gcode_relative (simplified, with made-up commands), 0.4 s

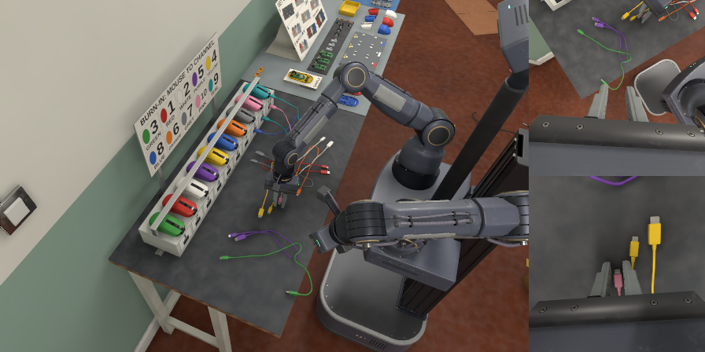R 466 143 16, -4 22 -98, 98 19 0, 17. L 266 404 345, 33 -24 -91, -57 -82 0, 26. Base. Camera 223 894 1187, 23 -57 -79, -92 -40 2

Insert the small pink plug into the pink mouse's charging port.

T1 G91 G1 X4.5 Y-22.7 Z-0.2
